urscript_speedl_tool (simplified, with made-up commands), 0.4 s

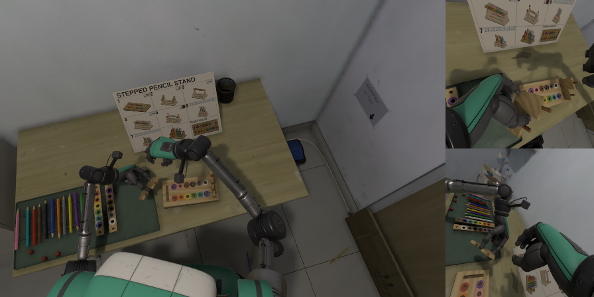R -218 921 398, -27 96 4, -91 -27 30, 22, tips 15 29 125, 21 65 126, 4 66 125, -13 66 122, -28 68 109. L -280 1052 365, 74 59 -33, 9 -57 -81, 34, tips 15 -12 125, 14 -76 126, 6 -45 62, -10 -43 56, -22 -42 50. Base. Camera 1937, 1 90 44, 100 -1 0

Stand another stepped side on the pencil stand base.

right: speedl(in_tool([0.000, 0.000, 0.000, 0.00, 0.00, 0.01]), a=5)
right: rq_move(197)
right: set_thumb([0.000, 0.000, 0.000])
right: set_index([0.000, 0.000, 0.000])
right: set_middle([0.000, 0.000, 0.000])
right: set_ring([0.000, 0.000, 0.000])
right: set_little([0.000, 0.000, 0.000])
left: speedl(in_tool([0.113, -0.022, -0.029, -0.67, 0.54, 0.14]), a=5)
left: rq_move(206)
left: set_thumb([0.000, 0.000, 0.000])
left: set_index([0.000, 0.000, 0.000])
left: set_middle([0.000, 0.000, 0.000])
left: set_ring([0.000, 0.000, 0.000])
left: set_little([0.000, 0.000, 0.000])
set_base([0.000, 0.000, 0.000])
